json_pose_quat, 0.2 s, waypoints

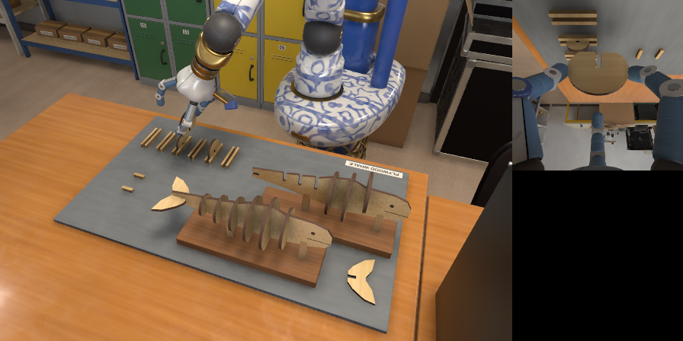R 486 -157 155, 10 -48 -87, 94 -24 24, 83, tips 0 -47 147, 38 26 147, -48 27 147. Base. Camera 1045 424 686, -62 -41 -67, -55 84 -1
{"arm": {"position": [0.486, -0.157, 0.155], "rotation": [0.232, 0.781, 0.570, -0.103], "gripper": 0.083, "thumb": [0.000, -0.047, 0.147], "index": [0.038, 0.026, 0.147], "middle": [-0.048, 0.027, 0.147]}, "base": [0.000, 0.000, 0.000]}

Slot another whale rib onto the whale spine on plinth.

{"arm": {"position": [0.488, -0.104, 0.169], "rotation": [0.231, 0.780, 0.571, -0.107], "gripper": 0.068, "thumb": [0.000, -0.039, 0.146], "index": [0.032, 0.018, 0.146], "middle": [-0.048, 0.028, 0.147]}}
